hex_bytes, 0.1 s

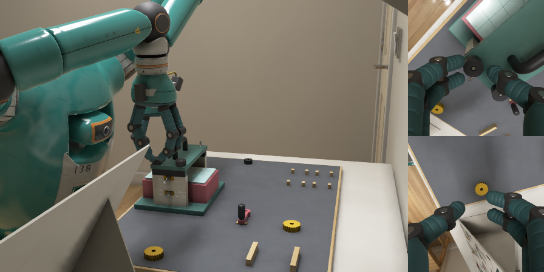R -96 275 886, 0 100 0, 86 0 -51, 24, tips 0 -21 146, 12 20 146, -12 20 147. L -111 335 1066, 1 100 0, 88 -1 48, 24, tips 0 21 145, 12 -20 146, -12 -20 147. Base. Camera 1285, -1 27 96, 100 2 0

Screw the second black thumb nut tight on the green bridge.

800800800800800800CDF8008008008008008008008008007FF7FF83380D7FE7BADB6800800800800800800800800800800800800
